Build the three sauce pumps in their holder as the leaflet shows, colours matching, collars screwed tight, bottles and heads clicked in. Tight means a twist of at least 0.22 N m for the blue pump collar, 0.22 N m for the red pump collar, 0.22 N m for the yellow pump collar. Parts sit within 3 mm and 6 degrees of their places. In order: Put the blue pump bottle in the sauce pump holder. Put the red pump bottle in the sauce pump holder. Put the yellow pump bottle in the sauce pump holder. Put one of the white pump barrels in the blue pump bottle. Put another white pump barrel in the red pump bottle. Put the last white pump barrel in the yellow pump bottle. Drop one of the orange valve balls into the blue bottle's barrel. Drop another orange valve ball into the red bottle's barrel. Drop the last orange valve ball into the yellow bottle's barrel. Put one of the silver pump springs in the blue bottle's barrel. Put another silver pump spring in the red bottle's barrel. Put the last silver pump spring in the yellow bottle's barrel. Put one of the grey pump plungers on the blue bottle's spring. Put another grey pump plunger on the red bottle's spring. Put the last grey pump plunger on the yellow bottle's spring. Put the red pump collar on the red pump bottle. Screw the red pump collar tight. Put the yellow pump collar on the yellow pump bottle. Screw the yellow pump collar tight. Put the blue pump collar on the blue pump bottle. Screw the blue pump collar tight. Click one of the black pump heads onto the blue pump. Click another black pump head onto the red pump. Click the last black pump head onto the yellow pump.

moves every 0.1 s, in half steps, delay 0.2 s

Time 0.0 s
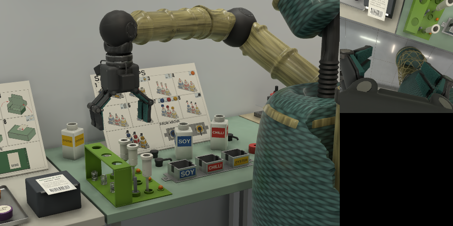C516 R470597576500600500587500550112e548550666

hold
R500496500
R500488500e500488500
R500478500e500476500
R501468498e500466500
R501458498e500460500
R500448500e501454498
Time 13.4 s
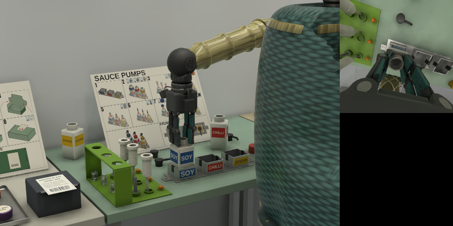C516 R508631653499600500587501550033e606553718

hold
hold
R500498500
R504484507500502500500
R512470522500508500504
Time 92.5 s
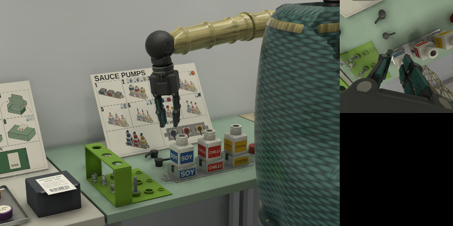C516 R496619658512599506597490478028e596551715

R399502459510540501500
R401502459510540501500e397498439
R399502459510538501500e398502434
R399504459510538501500e402500428
R399502459512538501500e406500423
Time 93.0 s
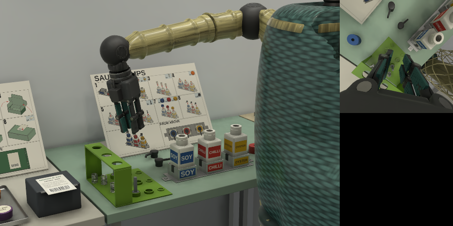C516 R468620647517598510581491442028e564549700

R401506459512538501500
R405522462512536501500
R416540468512532501500
R438556476508522502500
R464564488506512502500
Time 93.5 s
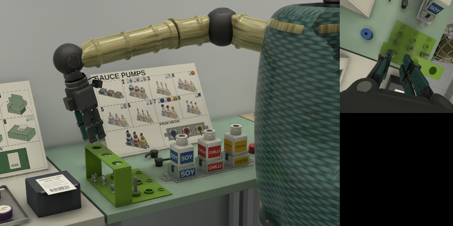C516 R443622637522597513558497419028e538551679

R486562498503506503500
R497556503
R507554506
R510552507
R510544507
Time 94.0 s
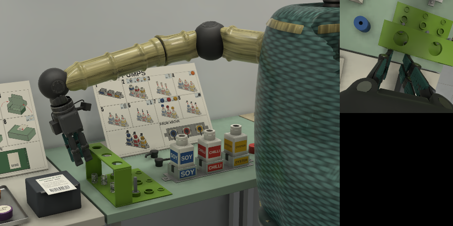C516 R433639634523596514548502412028e529560669

R509534507
R505520504
R504508501
hold
hold
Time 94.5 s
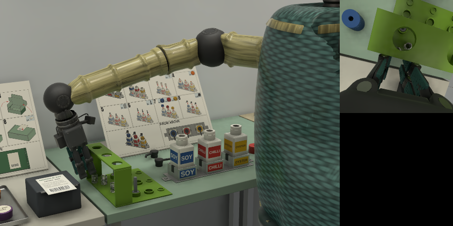C516 R436649635523596514548502412028e530565671

hold
R505512505500500500503
R509522511
R509524511
R505520505
R502512501
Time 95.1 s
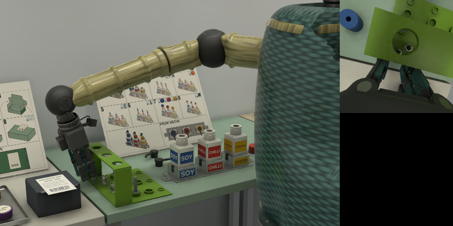C516 R437652636523596514548502412031e531567672

hold
R502502501
R502502501500500500469
R500500500
hold
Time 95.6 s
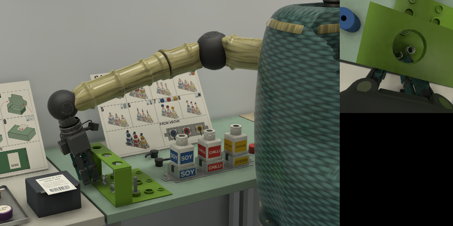C516 R438654637523596514548502412031e532568672

hold
hold
hold
R486498490
R474494482
R478488483
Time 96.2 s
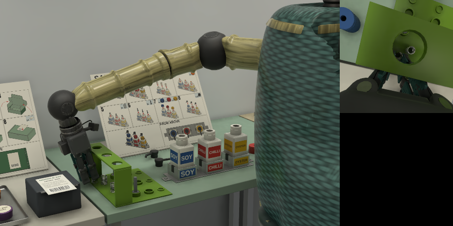C516 R438655637523596514548502412017e532568672

R486478490
R495456496
R500430500
R500410500
R502402499
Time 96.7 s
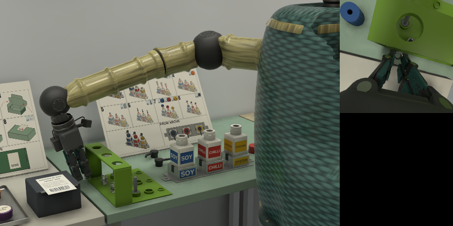C516 R433649634523596514548502412017e528566668

R508406500498496499500
R519418505496492499500e521464523
R542440514490480499500
R567458521485468500500
R586476527483460501500
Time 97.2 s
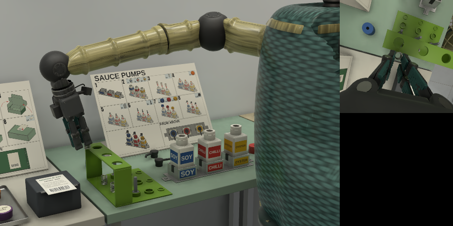C516 R434627634522597514550501413017e532553672

R596486529481454501500
R598492530481452501500
R599496531481452501500
R600498529482450503500
R600496529482448505500e607524570
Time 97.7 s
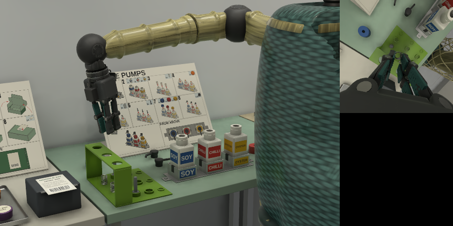C516 R457617641515599507579492440017e554550693

R600496529484448506500e610528565
R599496531484450506500e609528556
R598500530486452506500e607528547
R594502529488452507500e607526541
R581508523490458507500e593524531
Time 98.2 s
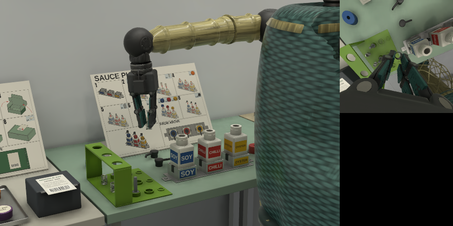C516 R485616648507600497598492484017e583555711

R563512518490468505500e575524521
R546516513493476502500e558528516
R530514511495484503500e539516509
R517510505498492501500e520506504
Re510508503
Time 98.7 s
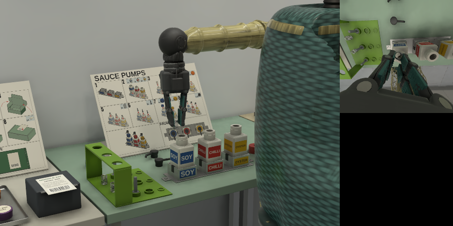C516 R505617654503599490598499519017e607562719

hold
hold
hold
hold
R501500498500498500500
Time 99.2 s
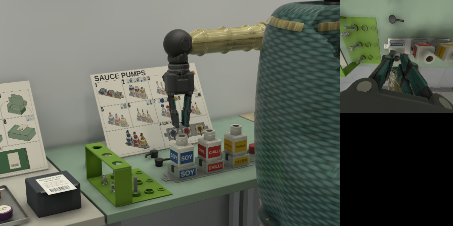C516 R507619655502599489597500523017e610564719

hold
R500500500
hold
R501500498
R504500487
R507502475
R507502475
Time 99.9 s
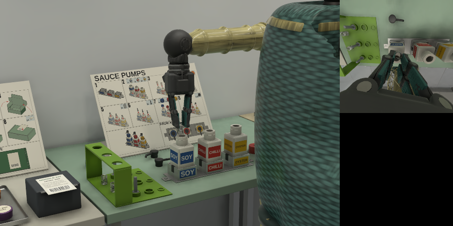C516 R507619654503599489597500524017e610564719

R506502479
R503502488
R502504494
R501506498
R500510500
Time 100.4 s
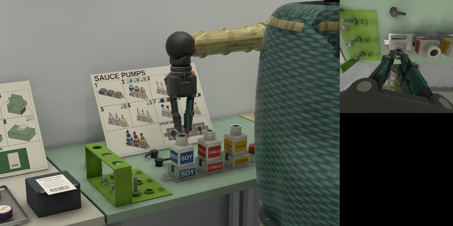C516 R509620649503599489597500524017e608563719

R499508502
R499504504
R499502504
R499502504502500501500
R499502504504500501500
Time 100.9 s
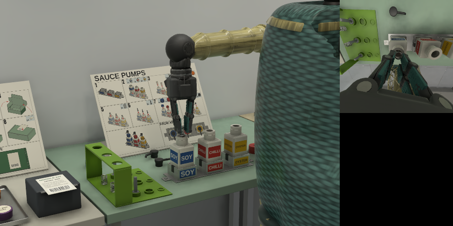C516 R509621650503599489597500524017e609564719

R499502502506500502500
R499502498516500502500
R500504492527502506500
R501506488533500507500e467468491
R501508488531500509500e469476491
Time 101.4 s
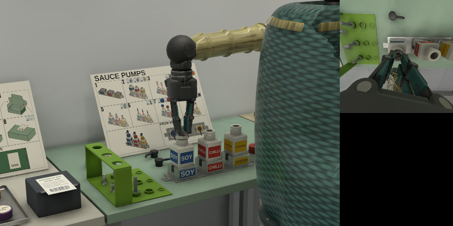C516 R508622650501600498597500523017e607562719

R502504494519500505500
R501500498508500502500
hold
hold
R501506496512500501500
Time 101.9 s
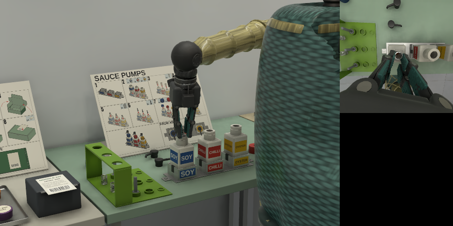C516 R509623648496598517597500523017e601556717

R502512492522500504512
R500508492515500504500
hold
hold
R499498502
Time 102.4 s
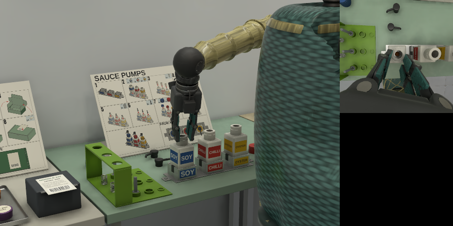C516 R509625647493596527597500523029e597554716

R490486499496502501500
R481474501488508505500
R463472504474516511500e524528509
R446480507462524516500e532554513
R435494509455532518500
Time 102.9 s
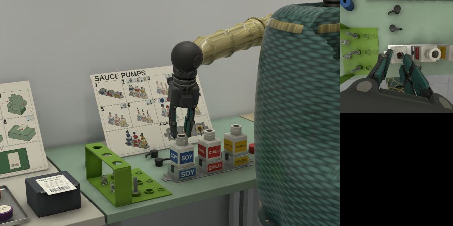C516 R507622647493597523598503520029e598554716

R429506509451536517500
R426522506448538516500
R427534508446538514500
R427542508443536511500e513616491
R425544508441534508500
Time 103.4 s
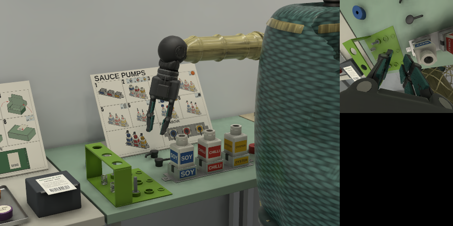C516 R487622650478596482596519481029e604572718

R426548506443530504500
R429544507445524505500
R438538505451518505500
R449532504460512503500
R460526503470506502500
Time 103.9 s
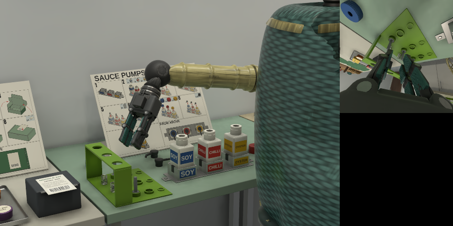C516 R470632652465577447587506451029e604600714

R470518502480504503500
R484510499489502503500
hold
hold
hold
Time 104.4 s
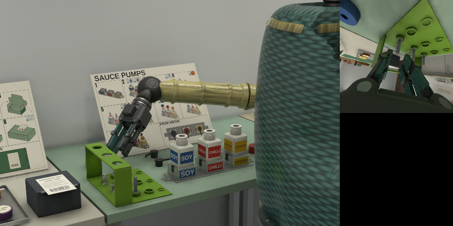C516 R460638653460561431584494446029e601614708

hold
R488512482
R479526465
R472540452
R469542448e467530476
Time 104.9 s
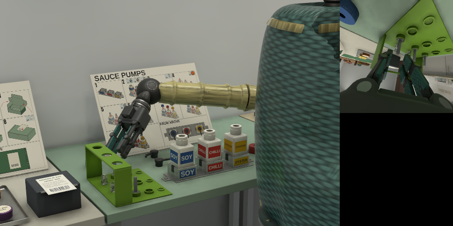C516 R458640651460560431584494446029e600615708

R474538453
R481530463
R484522475
R489518480
R495510490
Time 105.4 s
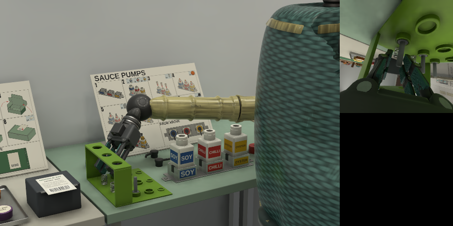C516 R452649640460561431584494446029e592621702

R497504495
hold
hold
R500500500500500500471
hold
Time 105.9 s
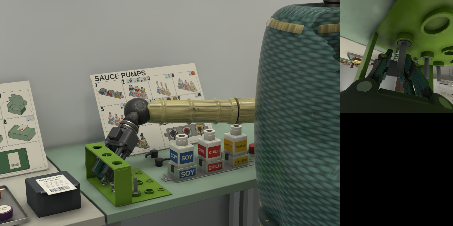C516 R450652637460561431584494446029e590623701

hold
hold
R501500498
hold
hold
hold
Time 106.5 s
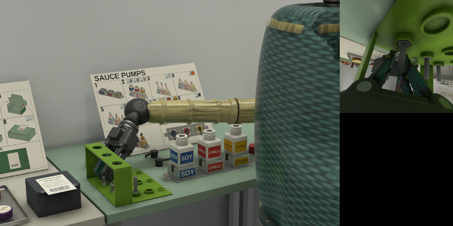C516 R450652637460561431584494446017e590623701

R503492505
R507484512
R510480515
R510482517
R508484517
R508484517
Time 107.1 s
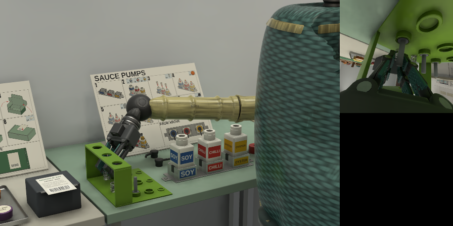C516 R452649639460561431584494446017e592621702

R508482515
R509482511
R510486501
R512490489
R515492485
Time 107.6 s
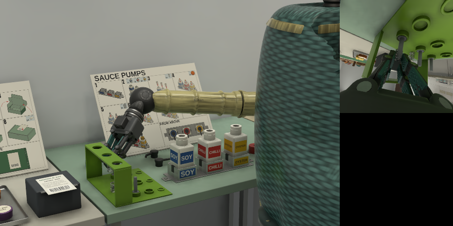C516 R454644643459561432584494446017e594619704

R518492487
R521492491
R522494496
R523498498
R525498501
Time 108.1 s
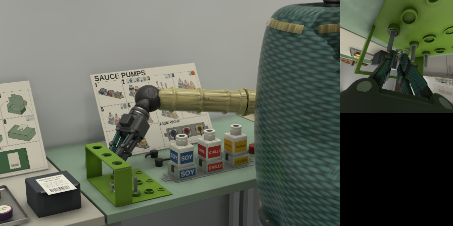C516 R458642640459561432584495446017e598618706

R522484502
R521466506501500498500
R540452513505500495500
R562442518510502495500e548450530
R579440523512502493500e560446532
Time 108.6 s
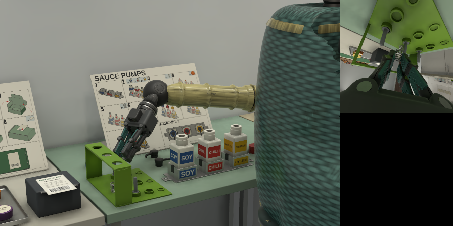C516 R465639641460561432584494445017e603616708

R585444524515502492500e565446529
R585446524515502492500e567440527
R587446525513502491500e568440524
R590452528515502492500e572446518
R594464529515502492500
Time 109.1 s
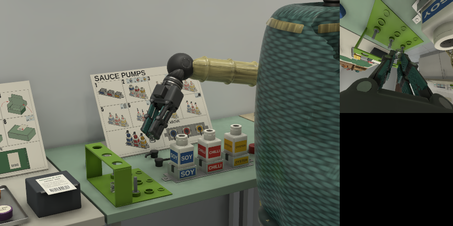C516 R485623647462571441582496442017e620601716

R596482527515500490500
R594498527515500490500
R582508526515502492500
R567514521512502493500e563490497
R550514514508500494500
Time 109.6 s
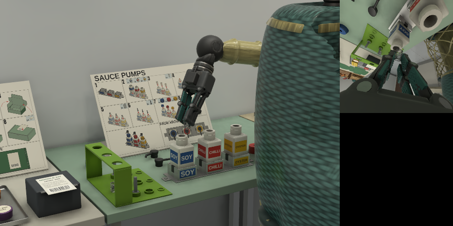C516 R513616655466582454580499440017e642587720

R533512509505500495500
R515508504
R506504502
hold
hold
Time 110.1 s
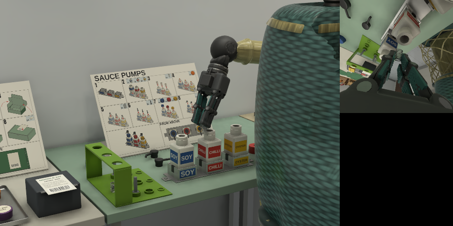C516 R523619657469586459579500439017e653585719

hold
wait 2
R511502513
R522502525
R525500528
R519500522
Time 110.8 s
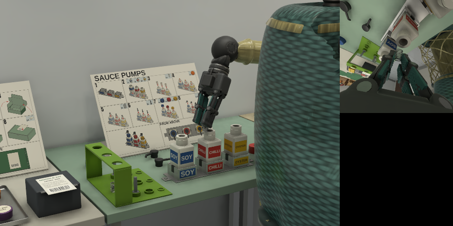C516 R525619660469586459579500439017e655585719

R509502513
R503504505
R500508500
R500510500
R499508498
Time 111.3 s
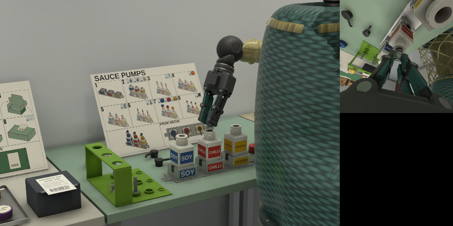C516 R529620664469586459579500439017e661585717

R497504497
R495504495
hold
R497502497499500502500
R497502497497500503500
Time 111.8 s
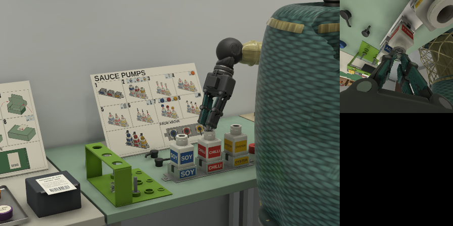C516 R528621663469586459579500439017e661585717

R500502500487500511500
R505502505479500517500e545542482
R508502509473500521500
R508504509473500521500
R504502507482500513500
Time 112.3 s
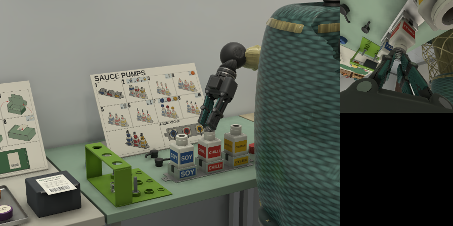C516 R529622663462578450580500439017e666590715

hold
hold
hold
hold
R503502503492500506500
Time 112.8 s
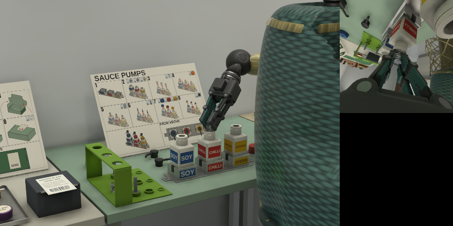C516 R529622665456568442579500439017e673596712

R505502505484500512512
R505504505487500511500
hold
hold
R497500497
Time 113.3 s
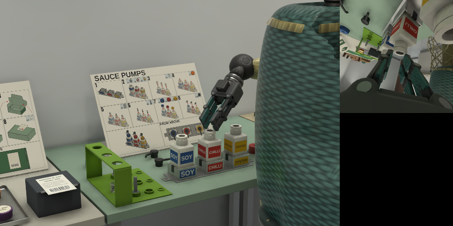C516 R530622666451560437579500439029e677600710

R488490492
R473478486
R448476473501500498500
R422482459501500496500e412504525
R407490455503502497500e391504523
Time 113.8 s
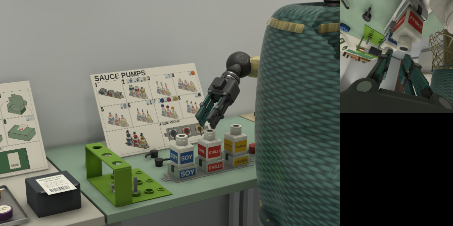C516 R526619664452560437579500439029e673599711

R404498452503502497500e388500520
R404504452503502497500e390502514
R404514452
R407528453501502498500
R413544456501502498500
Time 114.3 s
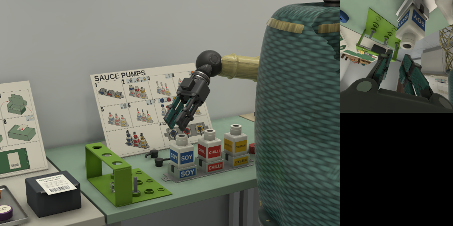C516 R504618653453563438579498439029e645600717

R416552459502502499500
R420554460502504499500e413526484
R431548466502504499500
R444542471502502499500
R460532480
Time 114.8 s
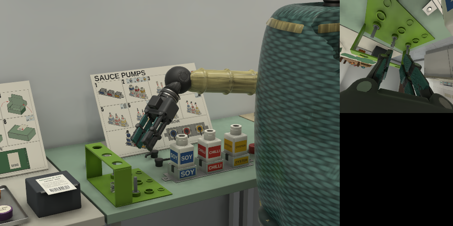C516 R479629641454565439578497438029e618604715

R473524486
R485512494500502500500
R496506499
R500502500
hold
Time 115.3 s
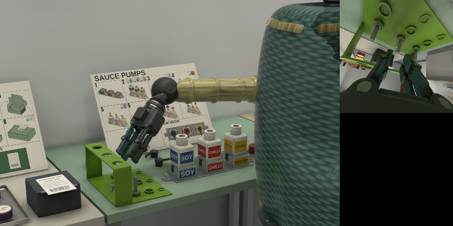C516 R469637636454566440578497437029e607607712

hold
R492516485
R481532472
R472544461
R467548455e459530478
R472542461e464528479
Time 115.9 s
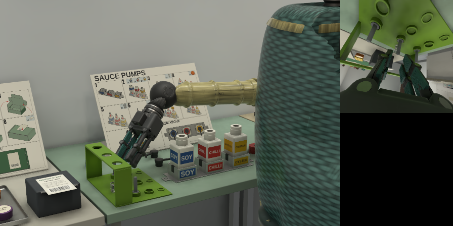C516 R467641633454566440578497437029e604609711

R478532469e471518484
R483522479e479512488
R488518484
R493512490
hold
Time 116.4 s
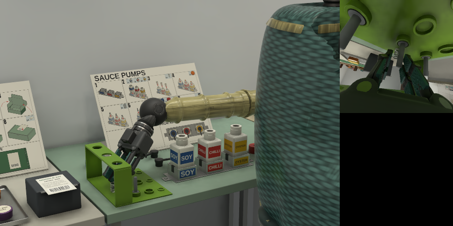C516 R460650624454565440578497437029e596615706

hold
R501500498500500500471
hold
R500500500
hold
